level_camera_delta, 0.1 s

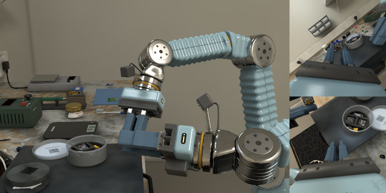R -34 312 683, -26 74 -61, -92 0 39, 14. L -33 255 555, -96 0 27, 19 70 68, 24. Camera 1181, 0 29 96, 100 1 0

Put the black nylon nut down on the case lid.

R500500500500500500499 L500500500500500500489
